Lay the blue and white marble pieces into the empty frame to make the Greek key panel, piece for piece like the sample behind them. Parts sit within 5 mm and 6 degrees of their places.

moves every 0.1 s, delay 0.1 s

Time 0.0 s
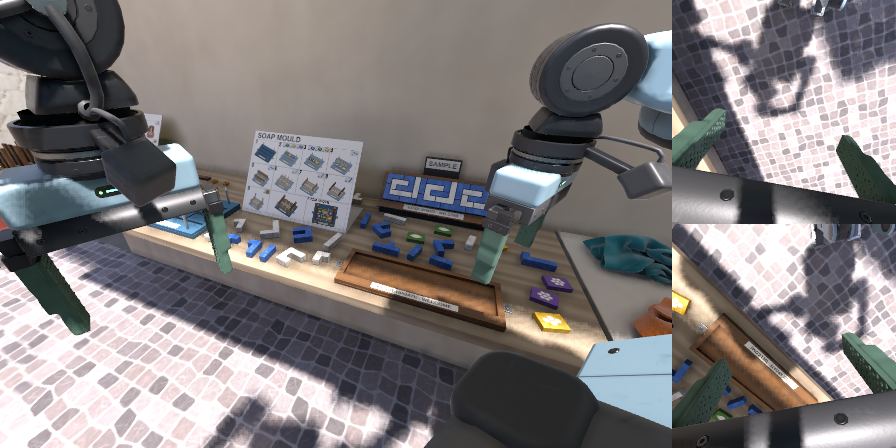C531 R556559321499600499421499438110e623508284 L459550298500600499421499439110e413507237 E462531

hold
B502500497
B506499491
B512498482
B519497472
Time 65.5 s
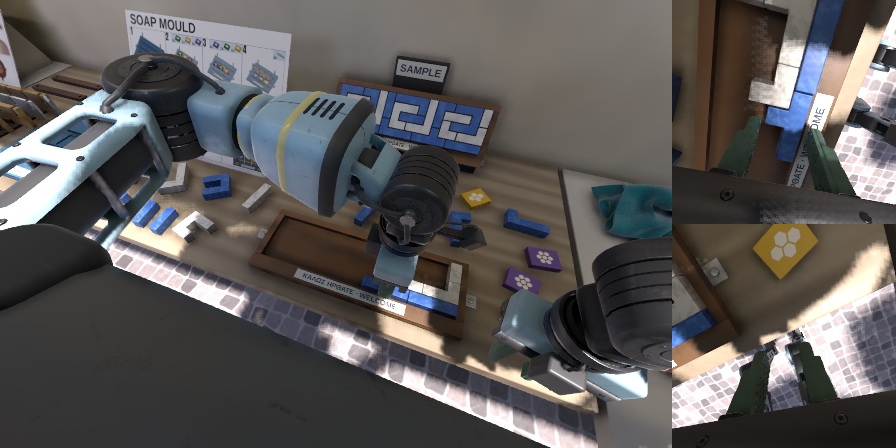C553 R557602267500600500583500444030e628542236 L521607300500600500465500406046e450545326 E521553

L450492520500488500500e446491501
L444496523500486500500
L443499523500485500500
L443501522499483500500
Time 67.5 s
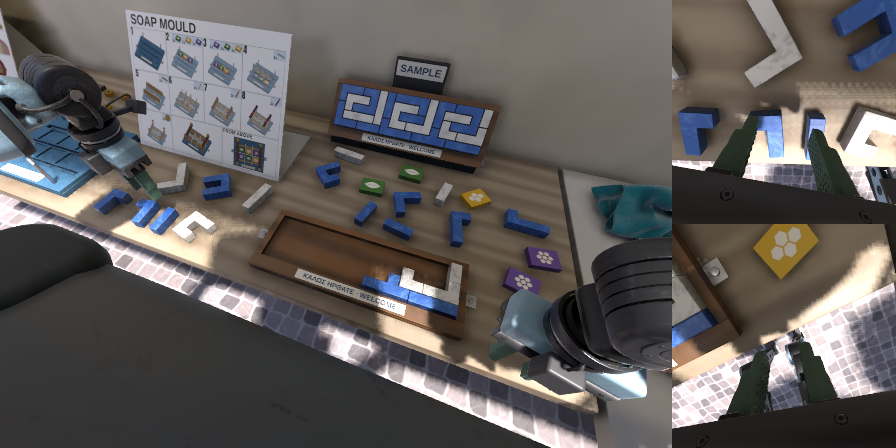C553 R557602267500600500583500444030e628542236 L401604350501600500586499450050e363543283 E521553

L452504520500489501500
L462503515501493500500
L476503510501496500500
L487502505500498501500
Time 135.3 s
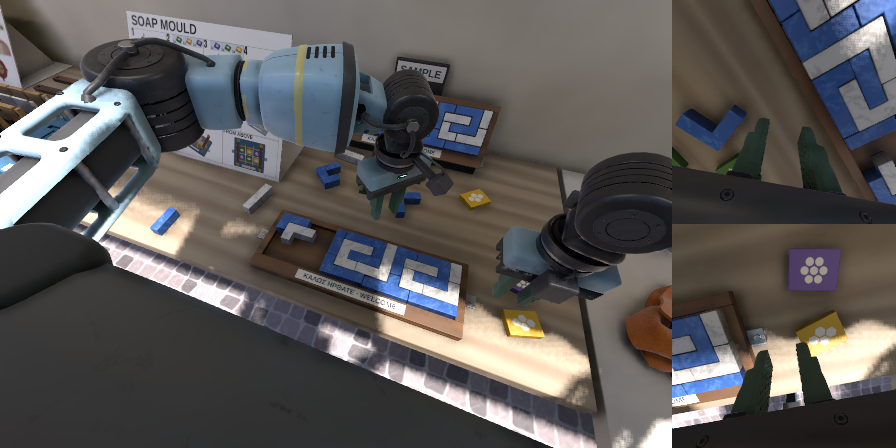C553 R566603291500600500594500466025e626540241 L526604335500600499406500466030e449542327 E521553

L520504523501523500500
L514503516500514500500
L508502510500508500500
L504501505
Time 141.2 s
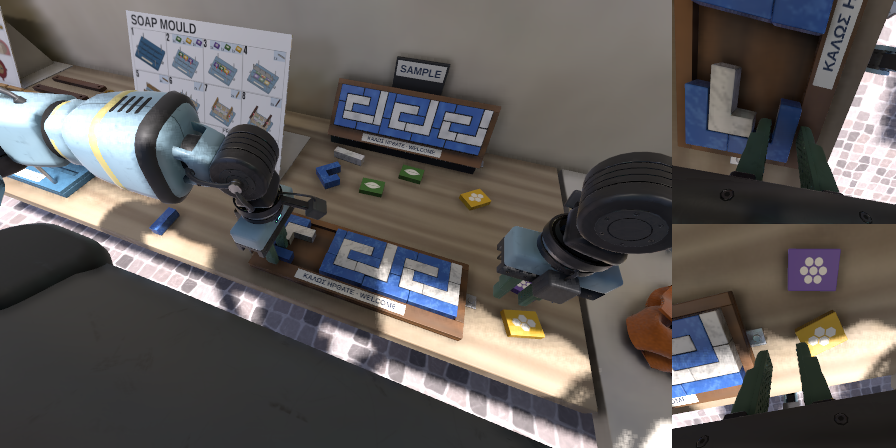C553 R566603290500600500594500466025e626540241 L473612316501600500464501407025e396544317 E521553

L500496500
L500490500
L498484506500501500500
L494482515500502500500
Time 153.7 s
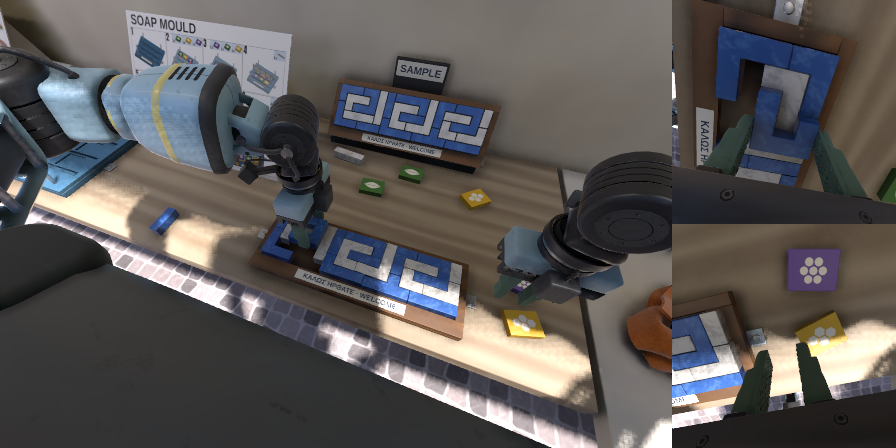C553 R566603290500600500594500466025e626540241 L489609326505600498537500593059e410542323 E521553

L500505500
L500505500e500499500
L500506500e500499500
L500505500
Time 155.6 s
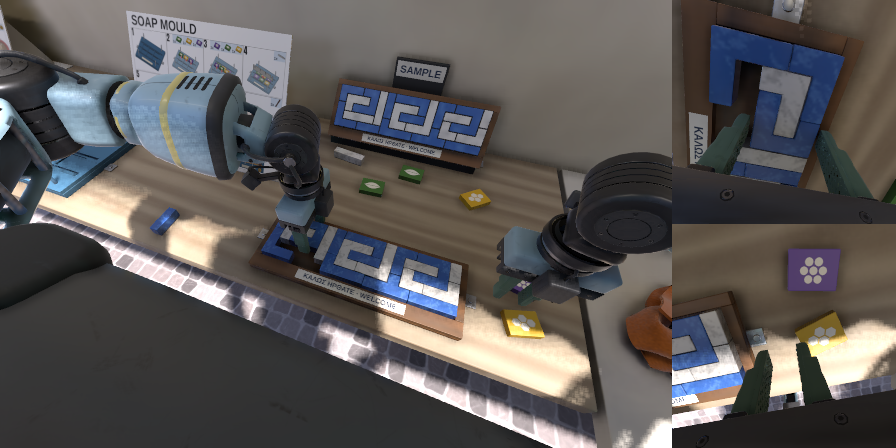C553 R566603290500600500594500466025e626540241 L489612326504600498537500593066e411543323 E521553

L500494500
L498489500500501500500
L489486501501505500500
L477486503501510500464
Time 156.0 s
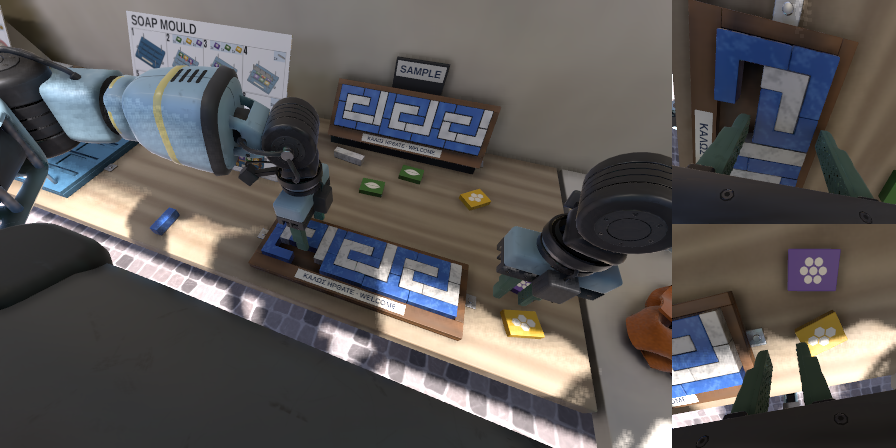C553 R566603290500600500594500466025e626540241 L488609326504600498538500592066e410542323 E521553

L461489506501518500500
L450494508501525501500
L445497509502531501500
L443499509502535501500e456499469
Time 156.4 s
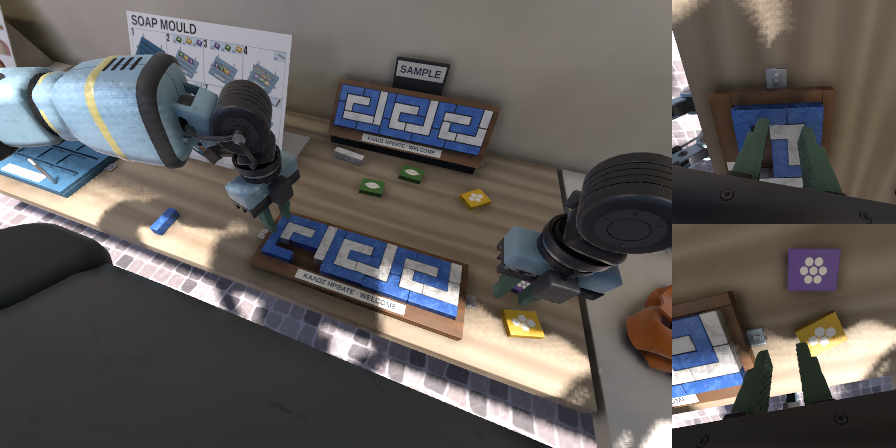C553 R566603290500600500594500466025e626540241 L471605329504600499564498577030e395540316 E521553

L442500509501538501500e458499466
L443500509501540501500
L442501510502540501500
L443502509502539502500
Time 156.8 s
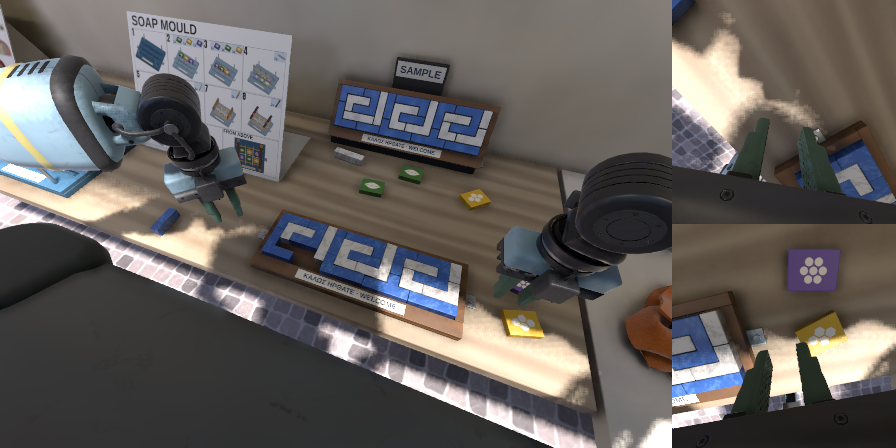C553 R566603291500600500594500466025e626540241 L446605333503600499595497530030e377541302 E521553

L443501509501536502500
L446502508501532502500
L452504507501526501500
L460504506500519501500
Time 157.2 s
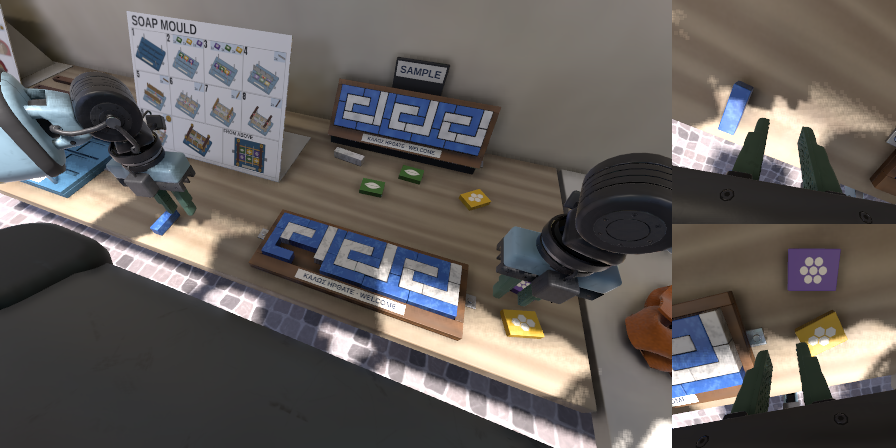C553 R566603291500600500594500466025e626540241 L422606337501600500598499481030e365543287 E521553

L472503505500512501500
L483503503500507501500
L492502502
hold
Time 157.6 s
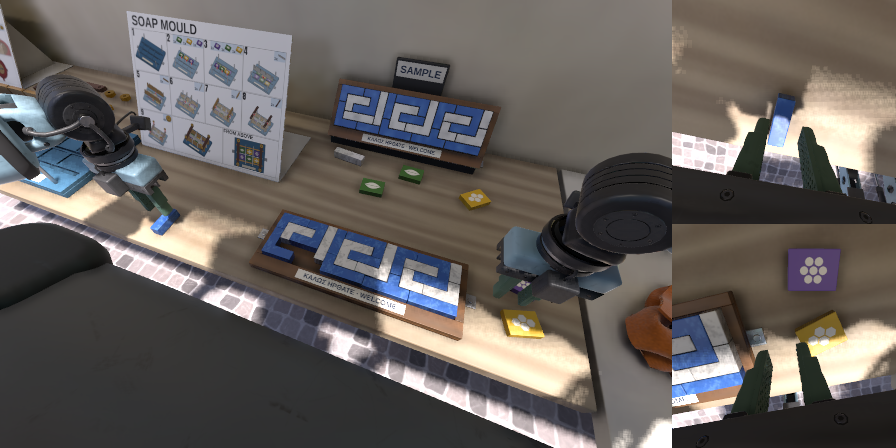C553 R566603291500600500594500466025e626540241 L411607339500600500594500465030e362543280 E521553

hold
hold
L500504497
L499508495
L499511495
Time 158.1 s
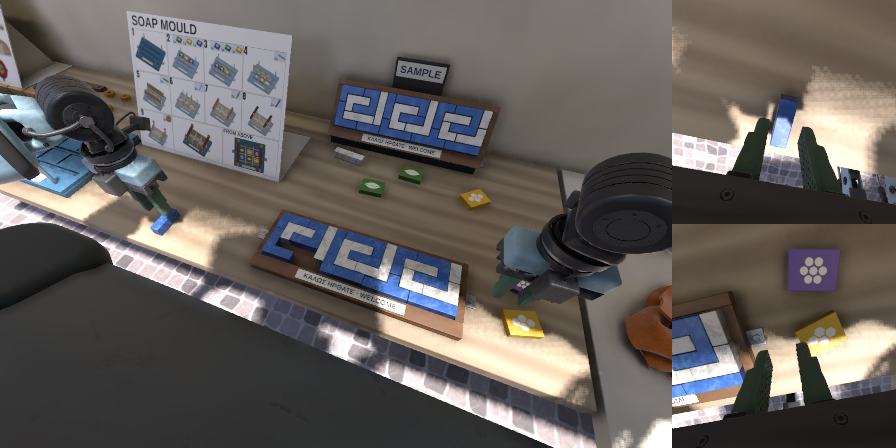C553 R566603291500600500594500466025e626540241 L411607339500600500594500465030e361543280 E521553

L499513497
L499513498
L500510499501500500479
L500506500
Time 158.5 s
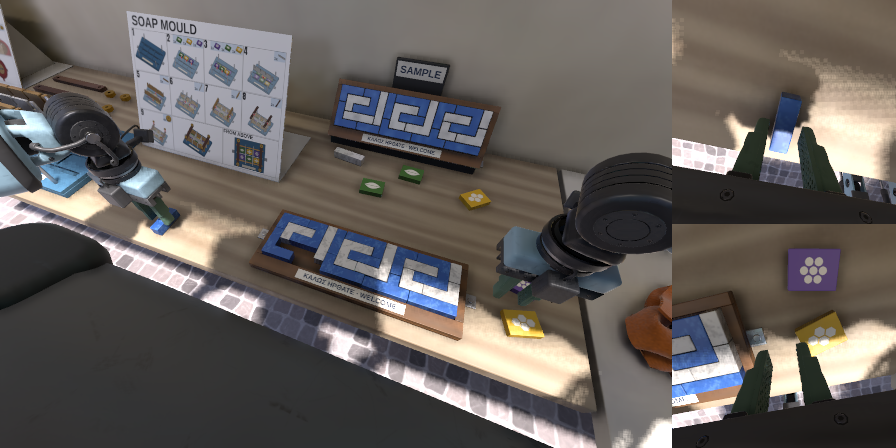C553 R566603291500600500594500466025e626540241 L410613337500600500594500465030e361544279 E521553

L500502500
hold
L500499500
L500493500
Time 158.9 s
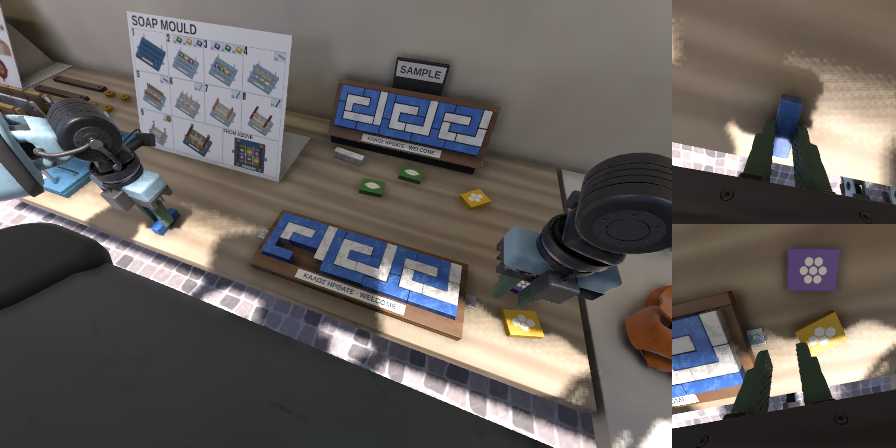C553 R566603291500600500594500466025e626540241 L410614337500600501594500465018e361544279 E521553

L501484500
L504477499499503500500
L509474497500506500500
L522478493500512500500
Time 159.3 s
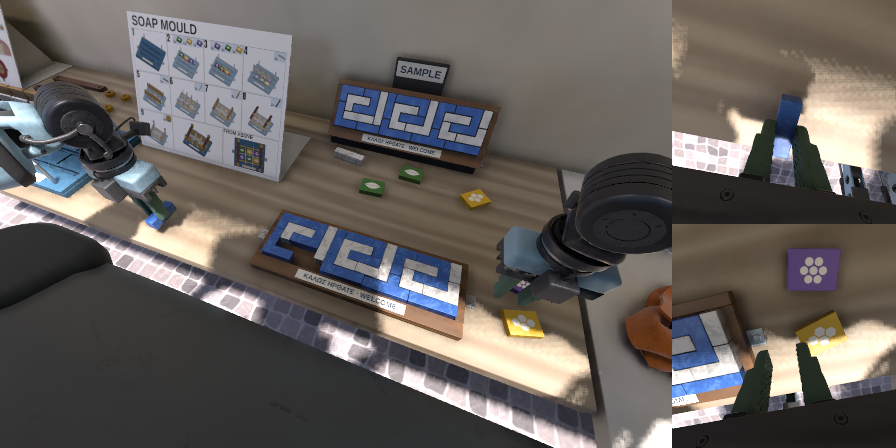C553 R566603291500600500594500466025e626540241 L412607337500600500593500462018e361544278 E521553

L535484488500518500500
L546490485500524500500
L552496483500529500500
L555499482500534500500e521494535
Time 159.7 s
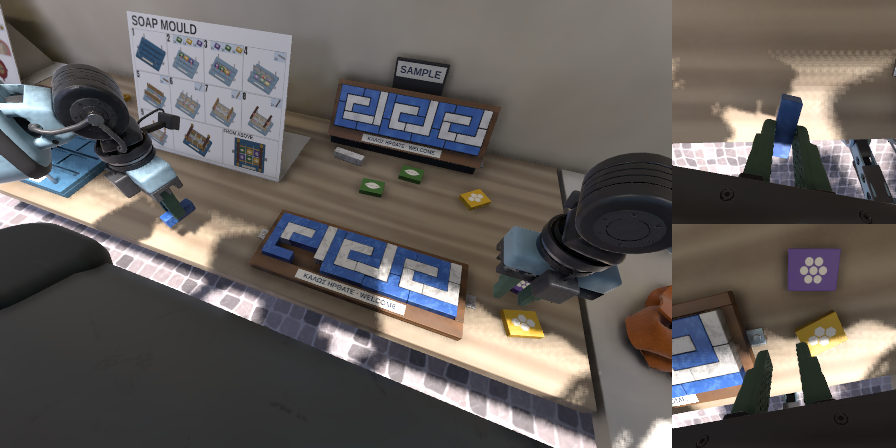C553 R566603291500600500594500466025e626540241 L425601332500600501581500441018e364543284 E521553

L554500482500536500500e527490537
L554498482500538500500
L554500481499538500500
L554500482500536500500
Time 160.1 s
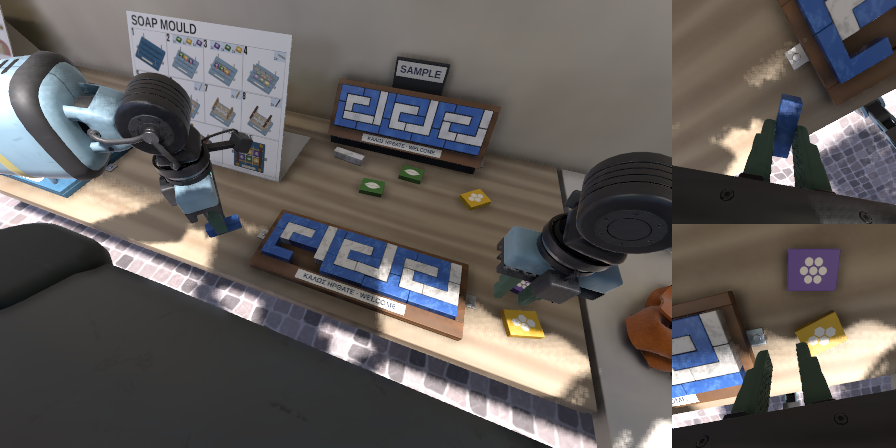C553 R566603290500600500594500466025e626540241 L451600323500600501532501405018e375539300 E521553

L554500482500535500500
L553501482500532500500e549495534
L550503483500527499500e548496528
L543505486500520499500e543500522
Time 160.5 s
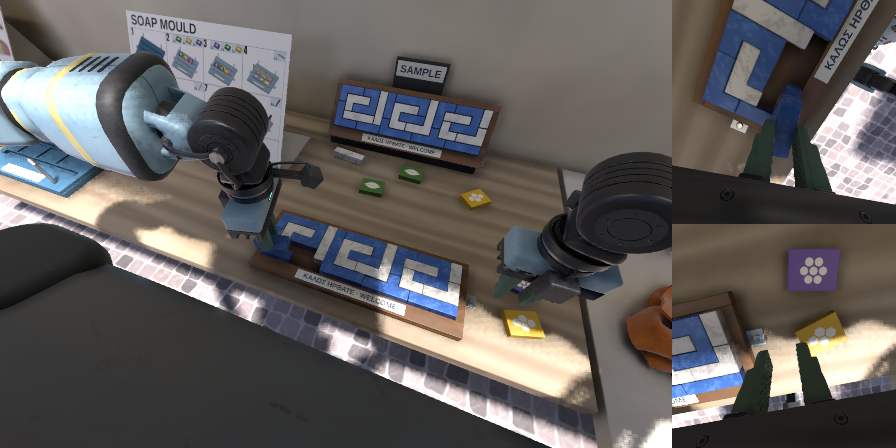C553 R566603290500600500594500466025e626540241 L474601315499600501482500402018e394537316 E521553

L534508489500515500500e536502516
L519511493500509500500
L508509498
L501508499499501500500
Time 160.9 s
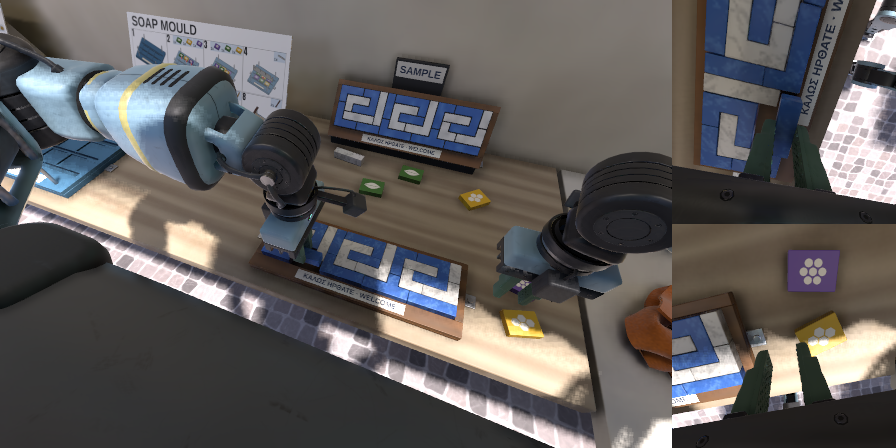C553 R566603291500600500594500466025e626540241 L486605311500600501464501407018e410539323 E521553

hold
L500500500500500500500
hold
hold
L498500501
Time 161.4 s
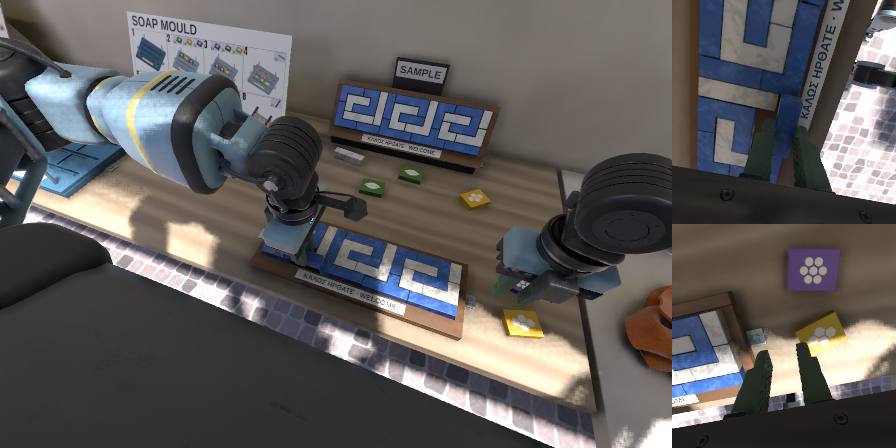C553 R566603291500600500594500466025e626540241 L486606311500600500463500407018e411540323 E521553

L497500502
L498502501
L500504500
L500506500
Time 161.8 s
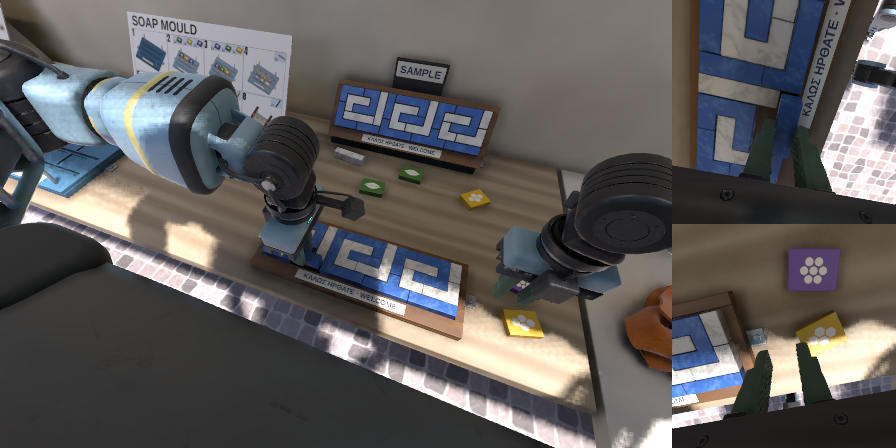C553 R566603291500600500594500466025e626540241 L486607311500600500463500407018e410540323 E521553

L500506501
L500506501
L500505501
L500505501
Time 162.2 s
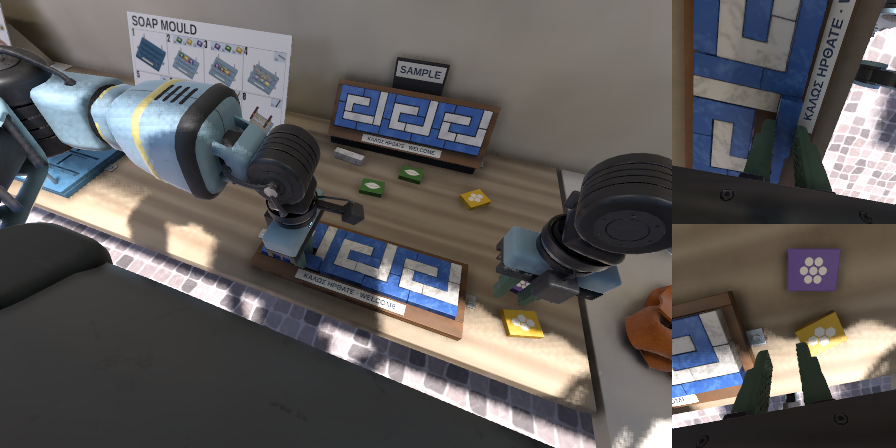C553 R566603291500600500594500466025e626540241 L486610311500600500463500407018e410541323 E521553

L500505500
L500506500
L500506500
L500504500
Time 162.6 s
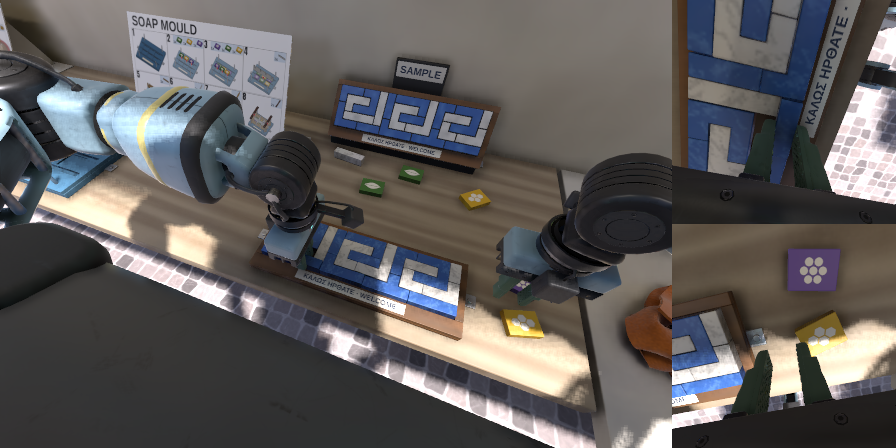C553 R566603291500600500594500466025e626540241 L486612312500600500463500407018e410543323 E521553

L500502500
hold
hold
L500500500
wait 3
L500500500500500500510
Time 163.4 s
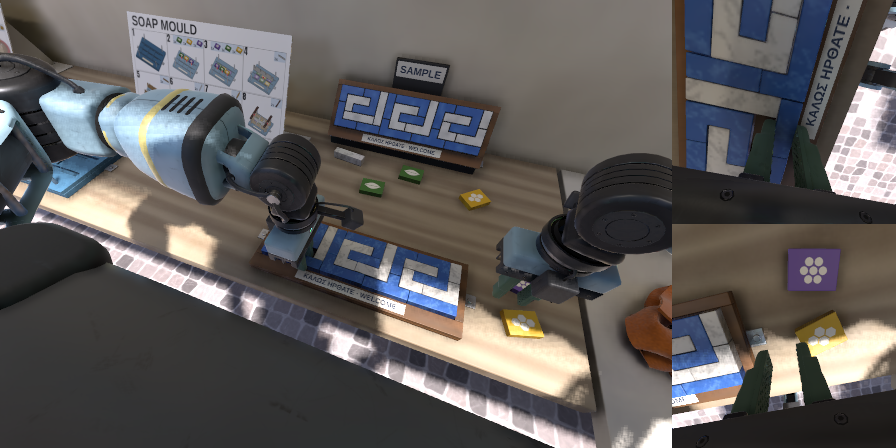C553 R566603291500600500594500466025e626540241 L486612312500600500463500407018e410543323 E521553

L500500500500500500507
hold
hold
L500499500
L500493500500501500500
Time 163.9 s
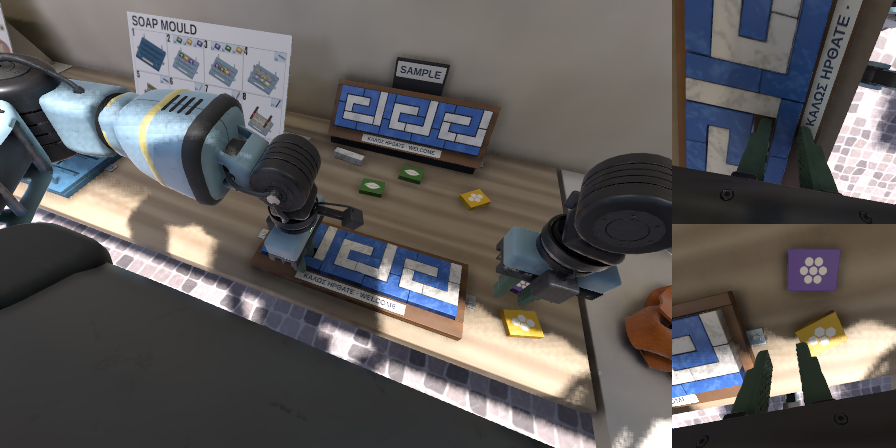C553 R566603291500600500594500466025e626540241 L486612312500600500463500407025e410543323 E521553

L501487502500502500500
L504484513500509500500
L507485527500518500540
L509490539500528500540
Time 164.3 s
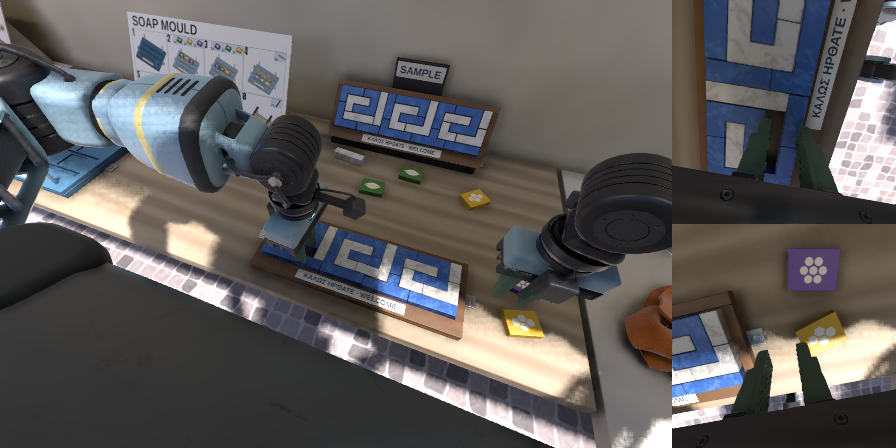C553 R566603291500600500594500466025e626540241 L487607316500600500454500411025e410541323 E521553

L511494545500536500540
L511497546501541501540e514497504
L511499544501543501532e518497505
L511500543500543500500e516500504
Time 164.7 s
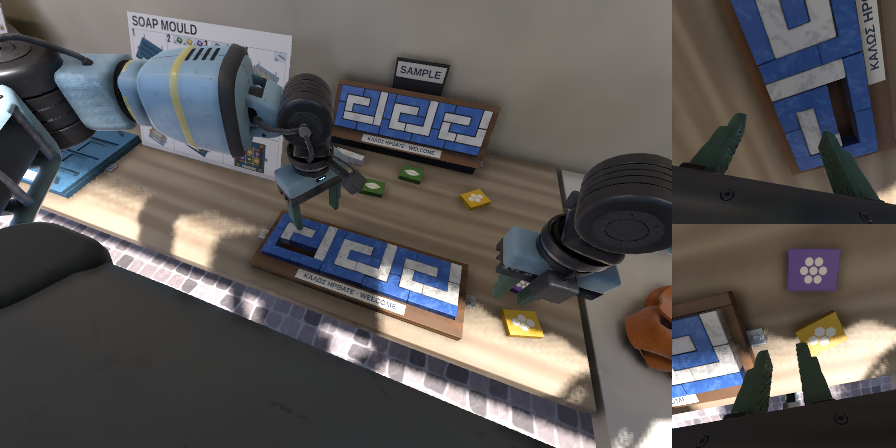C553 R566604291500600500594500466025e626541241 L492605335500600500415500447080e415540324 E521553

L510501543500543500500e518502504
L511500545501543500500
L511502544501541500500
L511501543501537500500
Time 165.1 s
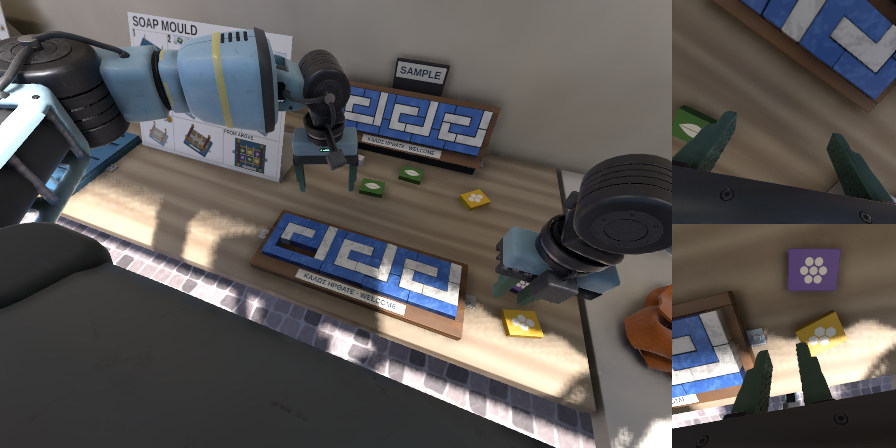C553 R566604291500600500594500466025e626541241 L497605354500600500400500508090e423540326 E521553

L510501540501531500500
L508502532501522500500
L505502522501513500500
L503501513501507500500
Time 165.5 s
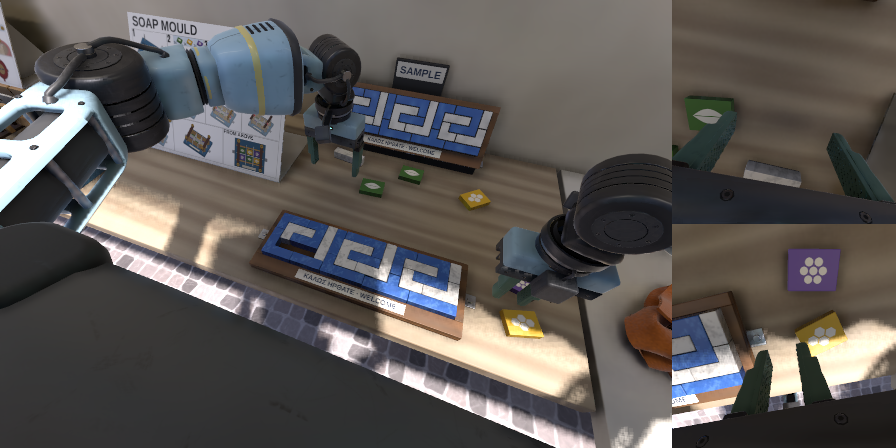C553 R566604291500600500594500466025e626541241 L501606369500600500411500547090e435542327 E521553

hold
hold
L500500500
hold
B504500500
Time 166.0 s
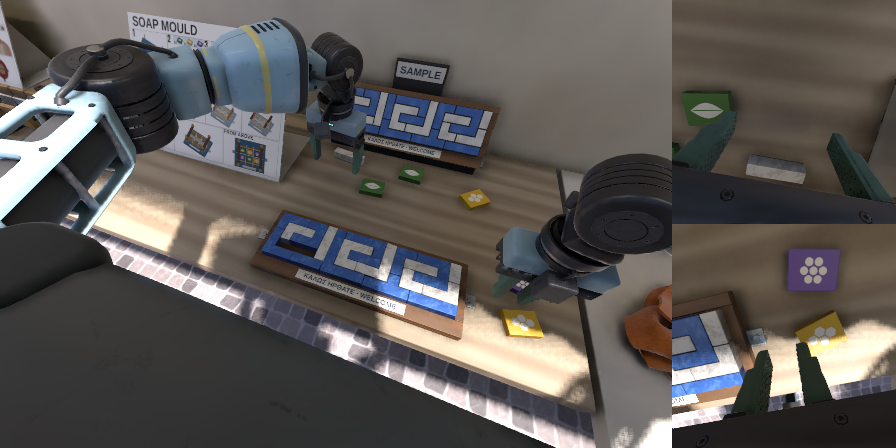C553 R566604291500600500594500466025e626541241 L501606371500600500413500550090e438543327 E521553

B517500500
B532499500
B542499500
B542499500
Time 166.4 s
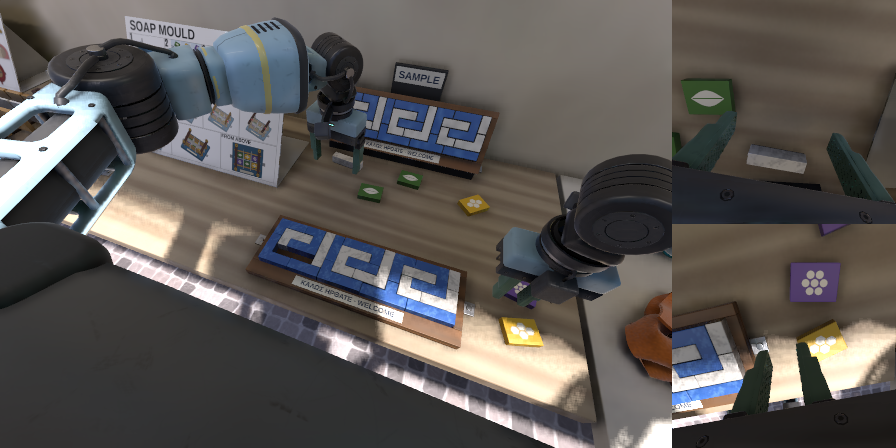C552 R567603291500600501594500466025e627541243 L502605372501600501413500550090e438543329 E521553

B533500500
B515500500
hold
hold
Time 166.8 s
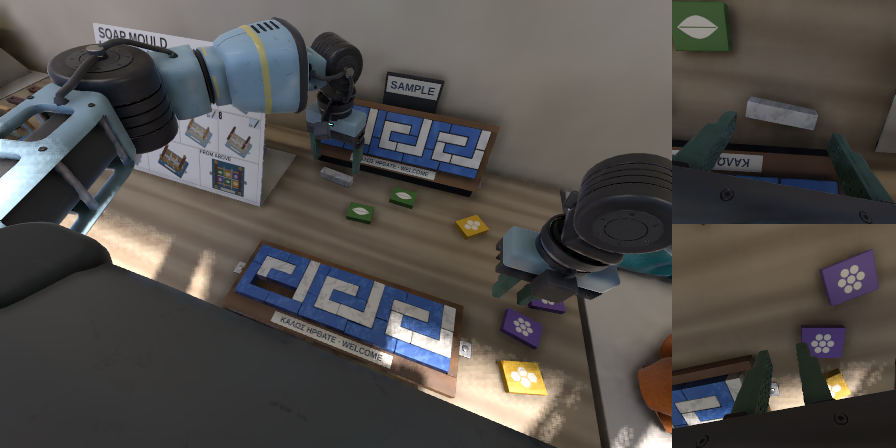C553 R566604290500600499594500466025e625540240 L501606371500600500413500550090e437543326 E521553

hold
hold
hold
hold
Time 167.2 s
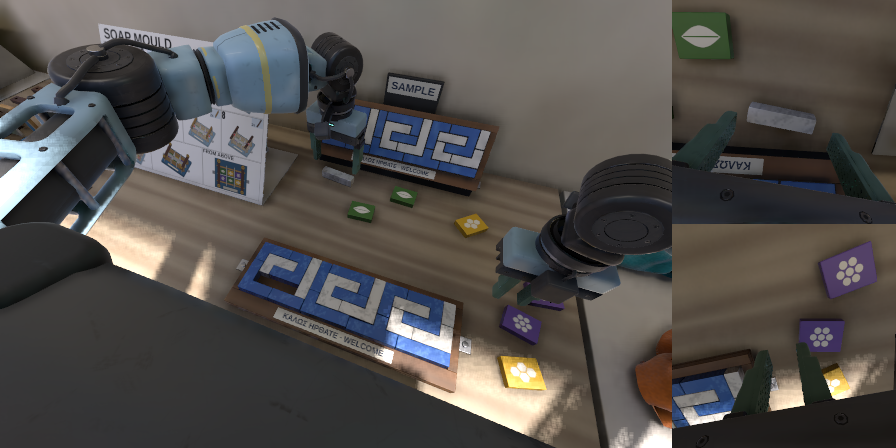C553 R566604291500600500594500466025e626541241 L501606371500600500413500550090e437543327 E521553

hold
L501505501
L502511502
L503515501500499500500
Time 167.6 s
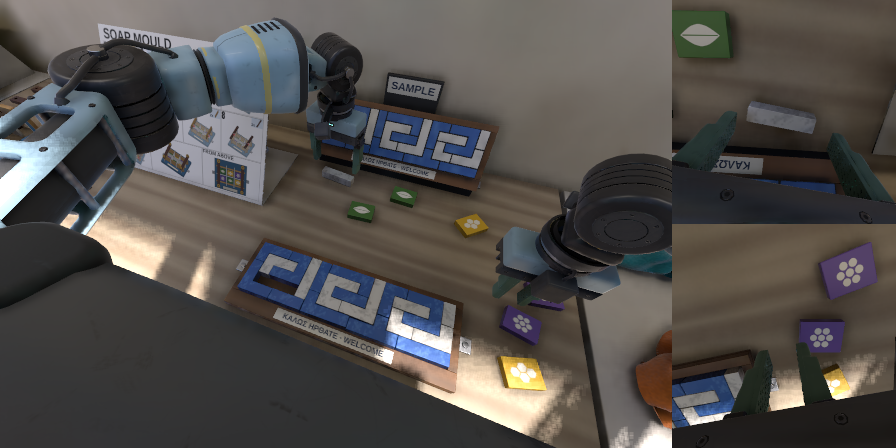C553 R566604291500600500594500466025e626541241 L502606372500600501413500550090e438543328 E521553

L502515501
L501513500
L500510500
L500506500
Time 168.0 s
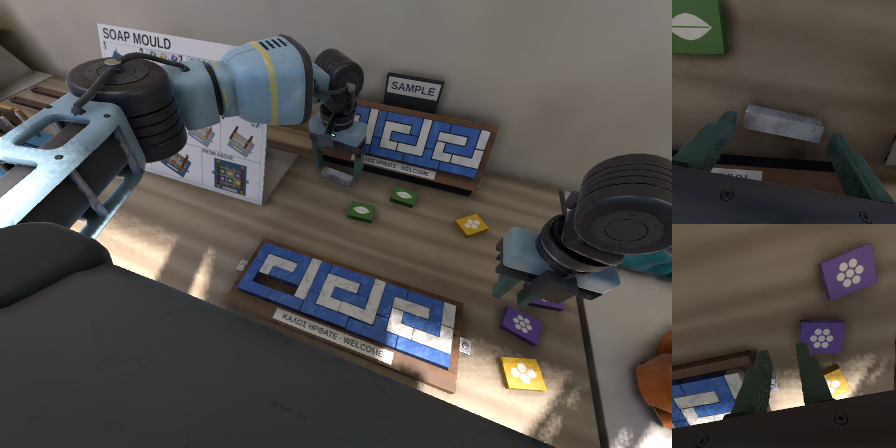C553 R566604291500600500594500466025e626541241 L502613372500600500413500549090e439546327 E521553

L500503500500500500478
L500500500
hold
hold
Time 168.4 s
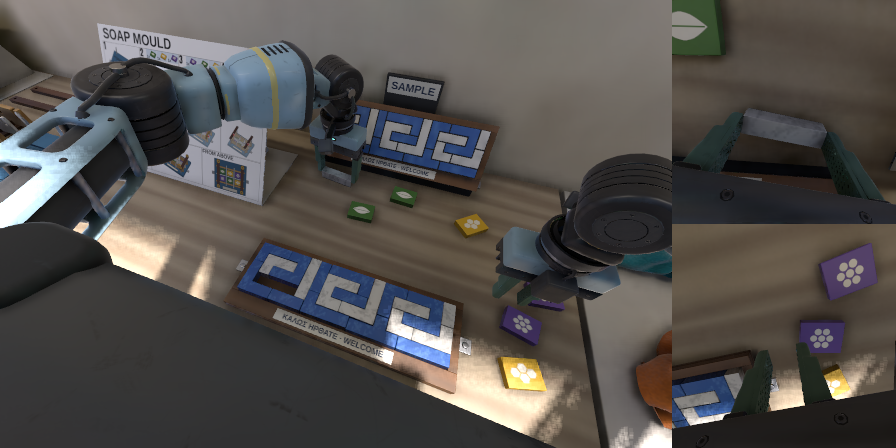C553 R566604291500600500594500466025e626541241 L502614372500600500413500549079e440547327 E521553

L500498500
L500490500
L500482499
L498476495
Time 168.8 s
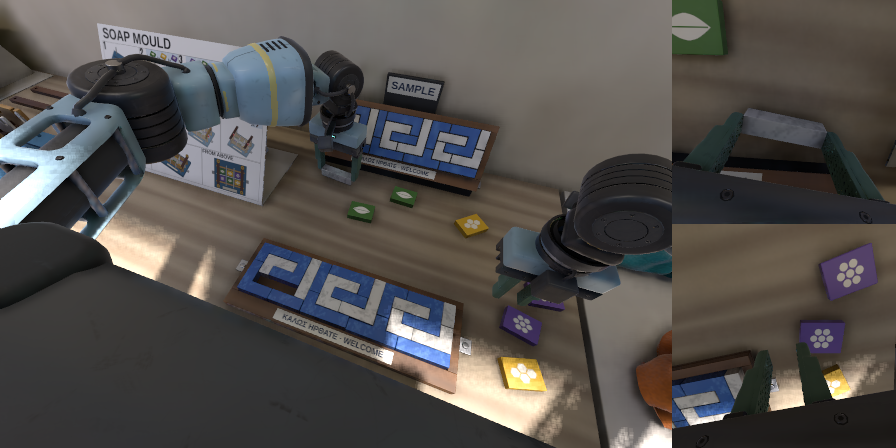C553 R566604291500600500594500466025e626541241 L502611372500600501413500549078e439547327 E521553

L496474488499499500500
L490477475499498500500
L484484461500498500500
L480491449500498500500
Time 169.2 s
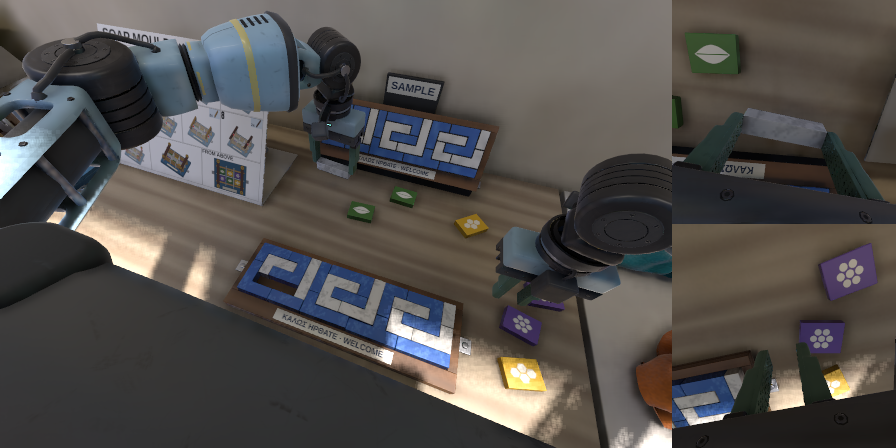C553 R566604291500600500594500466025e626541241 L499602364500600500412500548078e433541327 E521553

L479496444499497500500e461493493
L478499442499496500500
L478500442499496500500
L477501441499496500500
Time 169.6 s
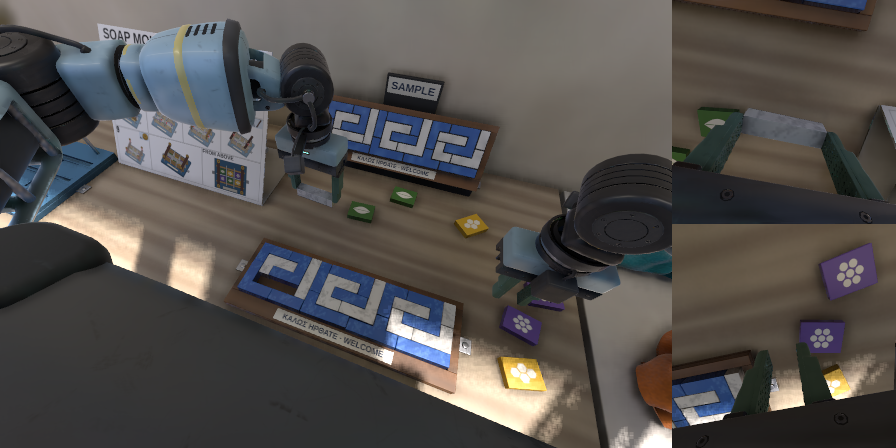C553 R566604291500600500594500466025e626541241 L490600340501600501410500543078e416538325 E521553

L477501442499497500500
L478501442499497501500e477498491
L479502443499497501500e481498492
L481506449499497500500e485502493
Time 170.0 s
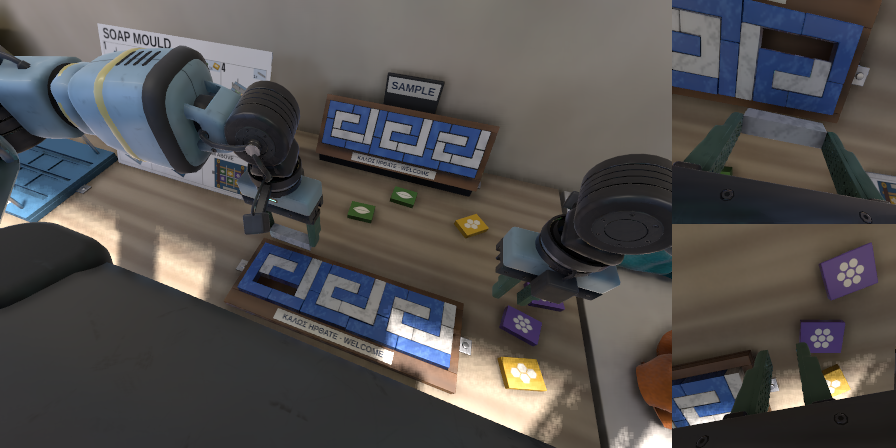C553 R566604291500600500594500466025e626541241 L480600315500600501408500539078e403539320 E521553

L484509459499498500500e489505495
L490511474
L495512488
L499508496
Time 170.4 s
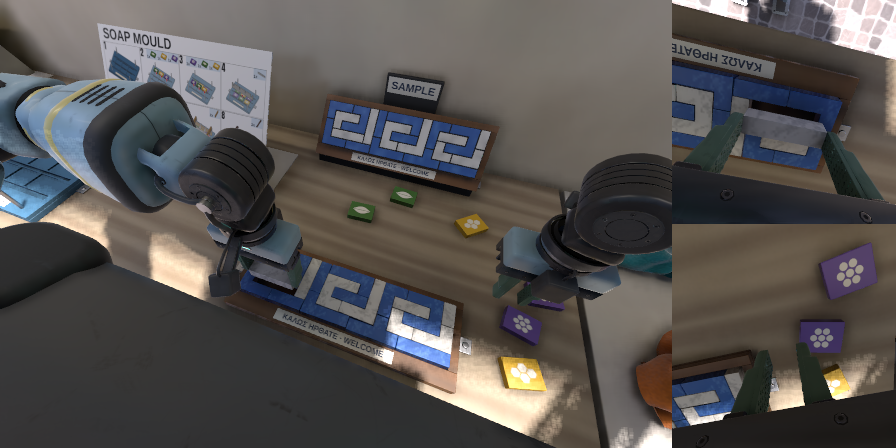C553 R566604291500600500594500466025e626540241 L474604301500600500407500537078e399540318 E521553

hold
hold
hold
L500500501
L501502502
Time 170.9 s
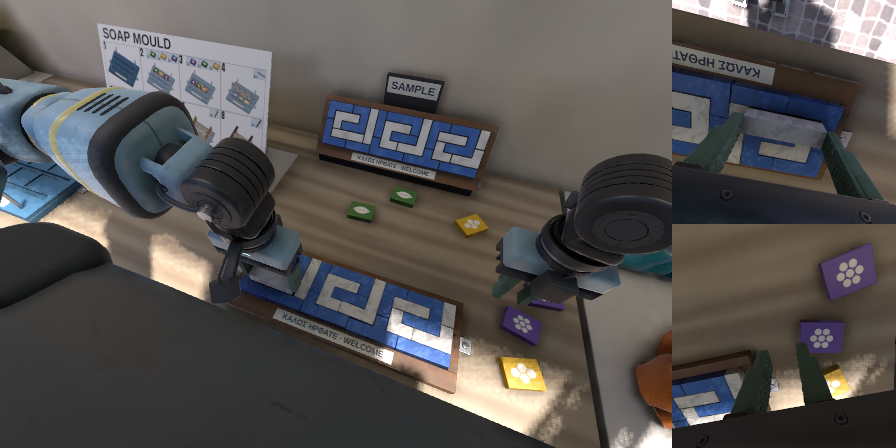C553 R566604291500600500594500466025e626541241 L474605300500600500407500537078e399541318 E521553

L502503502
L501504501
L500505500
L500506500
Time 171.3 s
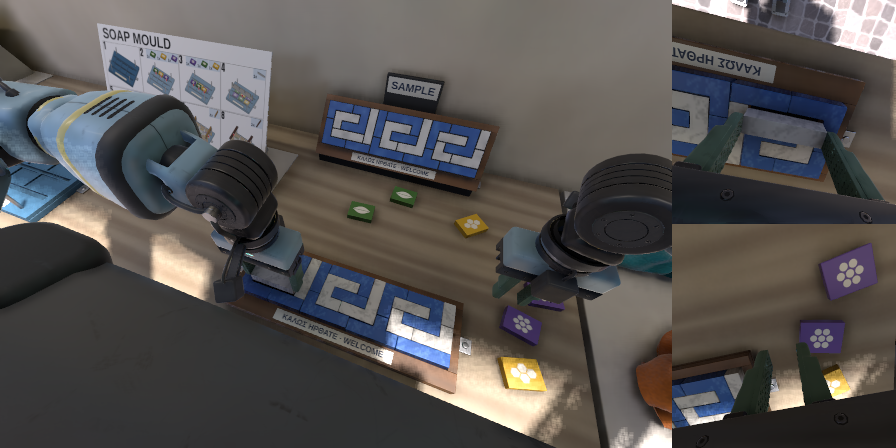C553 R566604291500600500594500466025e626541241 L474607301500600500407500537078e399542318 E521553

L500506500
L499506501
L499506501
L500505500
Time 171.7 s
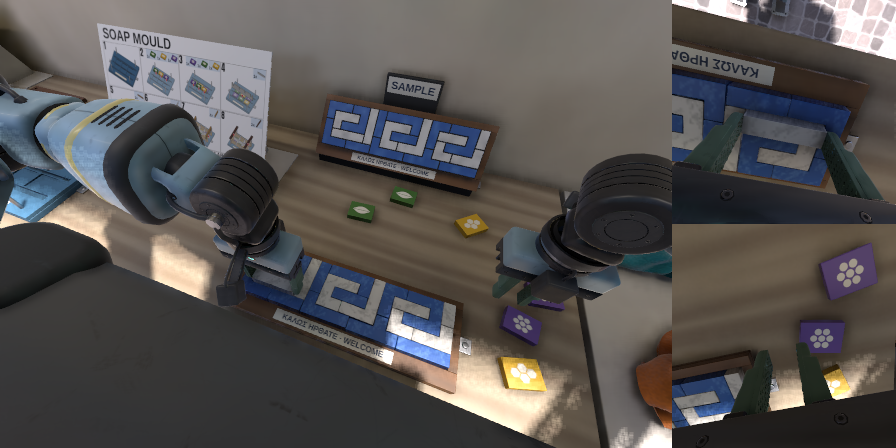C553 R566604291500600500594500466025e626541241 L474610301500600500407500537078e399543318 E521553

L500503500
hold
L500500500
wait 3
L500500500500500500510
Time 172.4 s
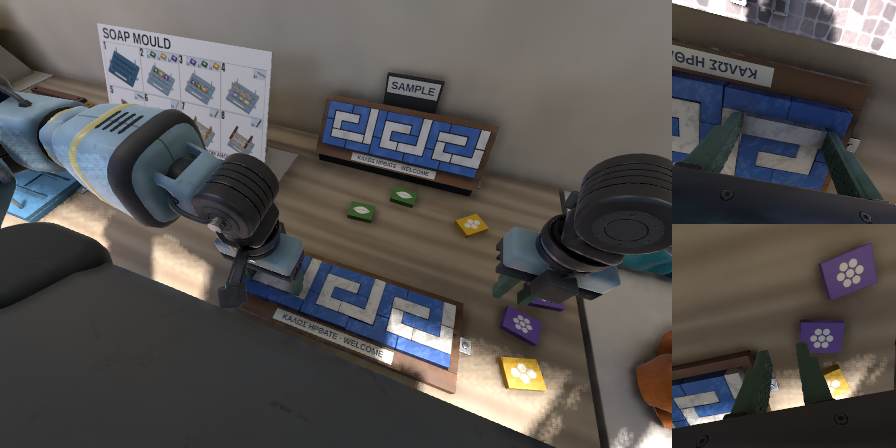C553 R566604291500600500594500466025e626541241 L474611301500600500407500537078e399544318 E521553

L500500500500500500507
hold
hold
L500498500
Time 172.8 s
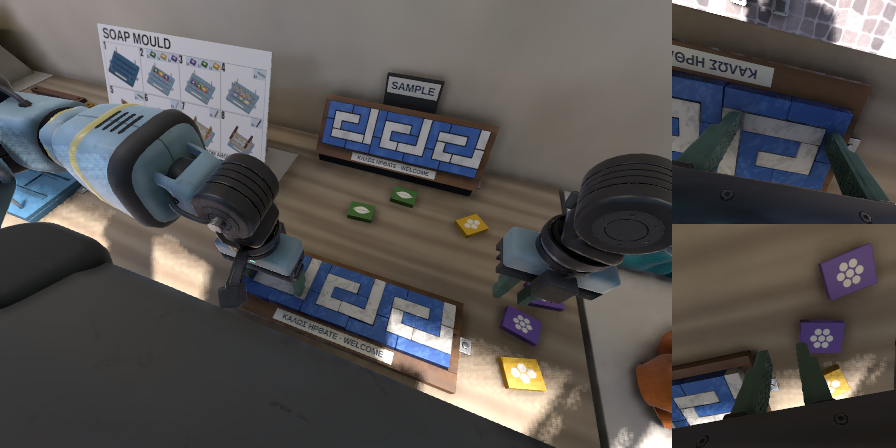C553 R566604291500600500594500466025e626541241 L474611301500600500407500537085e399544318 E521553

L500493500
L502487501
L506480505
L511476510
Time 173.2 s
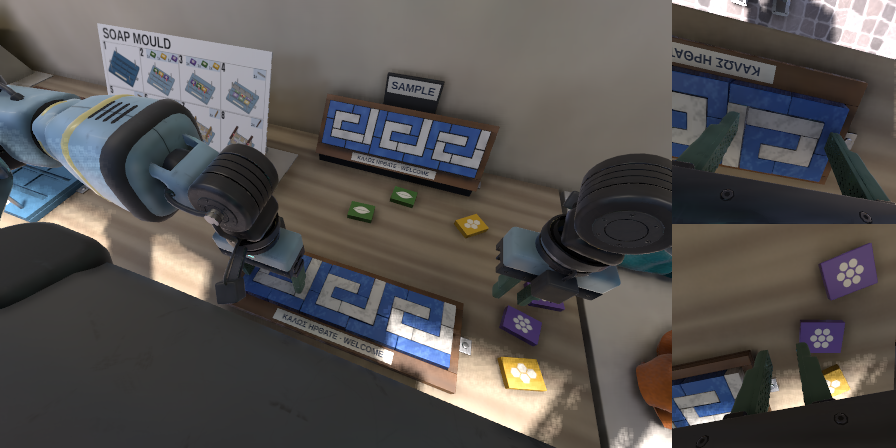C553 R566604291500600500594500466025e626541241 L474607301500600500407500537085e399543318 E521553

L516477514e513484506
L517482514
L513489511
L508496507
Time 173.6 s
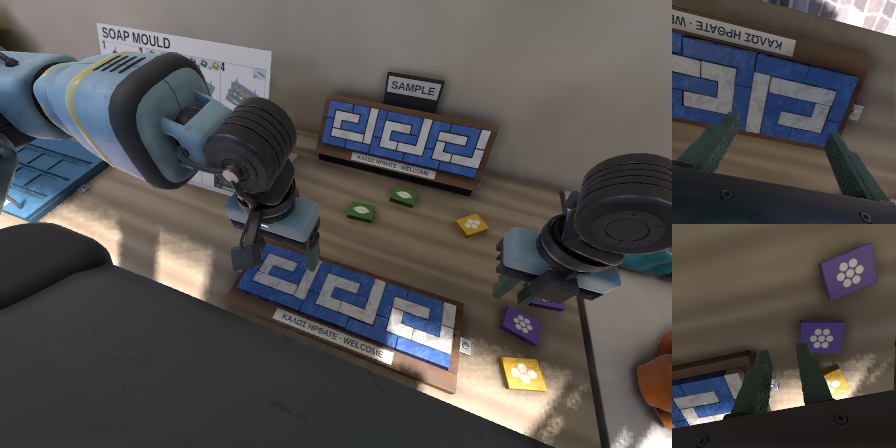C553 R566603291500600500594500466025e626540241 L481598306500600500407500537085e404537320 E521553

L504499504
L501500501
hold
hold
hold
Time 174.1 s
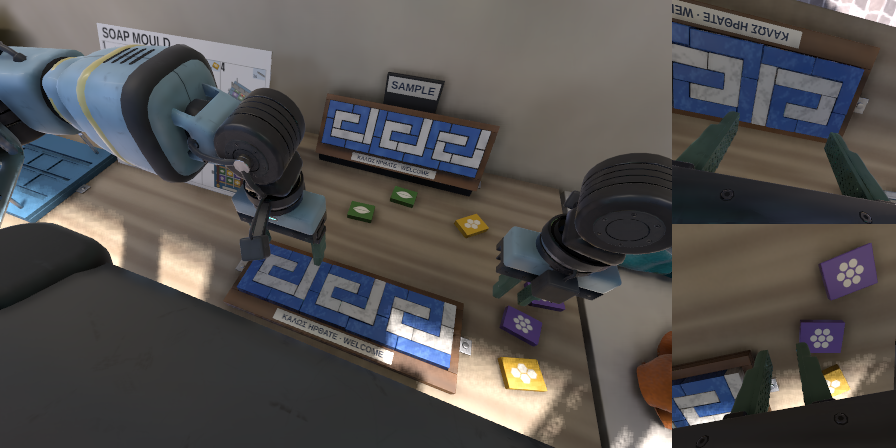C553 R566603291500600500594500466025e626540241 L482597308500600500407500537085e406536321 E521553

hold
hold
hold
L499500500
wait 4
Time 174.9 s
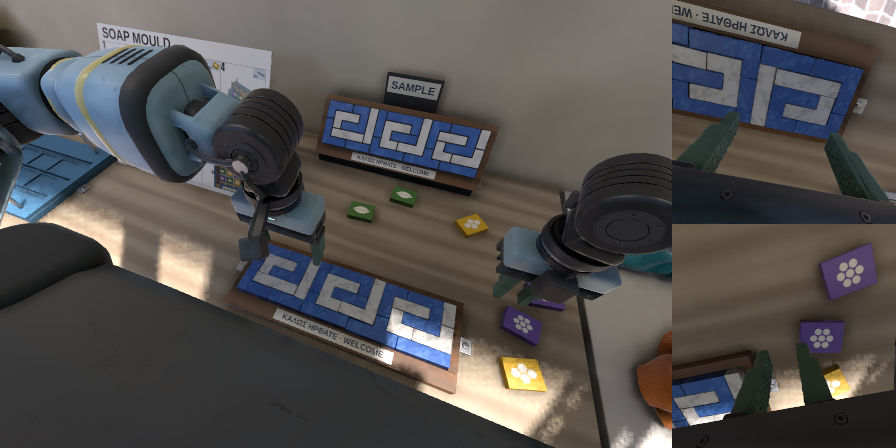C553 R566603291500600500594500466025e626540241 L482597308500600500407500537085e406536321 E521553

hold
hold
hold
hold
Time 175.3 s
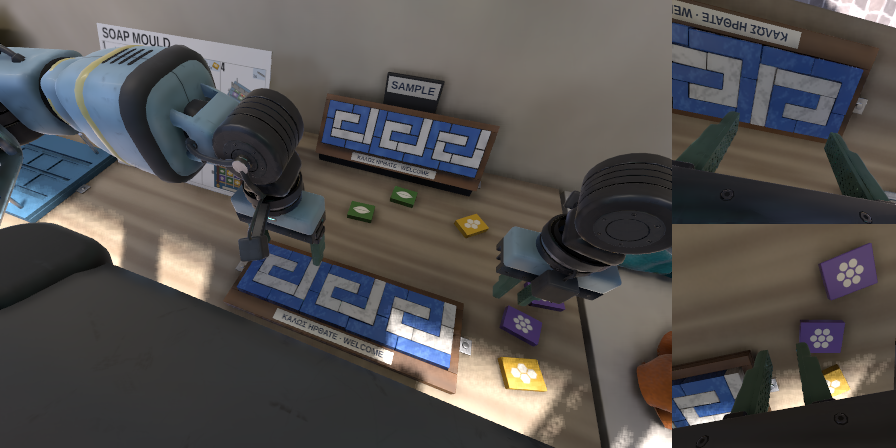C553 R566603291500600500594500466025e626540241 L482597308500600500407500537085e406536321 E521553

hold
